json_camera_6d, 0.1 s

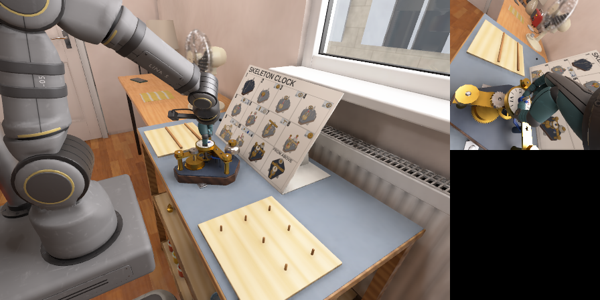R -55 -19 702, -1 87 50, 7 -49 87, 3, tips 14 26 91, 15 47 92, 5 37 57. Base. Camera 428, 1 -87 -50
{"arm": {"position": [-0.055, -0.019, 0.702], "rotation": [-0.998, -0.043, 0.051, 0.066, -0.494, 0.867], "gripper": 0.003, "thumb": [0.014, 0.026, 0.091], "index": [0.015, 0.047, 0.092], "middle": [0.005, 0.037, 0.057]}, "base": [0.000, 0.000, 0.000]}

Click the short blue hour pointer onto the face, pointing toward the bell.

{"arm": {"position": [-0.055, -0.021, 0.700], "rotation": [-0.998, -0.043, 0.051, 0.066, -0.494, 0.867], "gripper": 0.000, "thumb": [0.015, 0.029, 0.090], "index": [0.016, 0.044, 0.091], "middle": [0.005, 0.037, 0.056]}, "base": [0.000, 0.000, 0.000]}
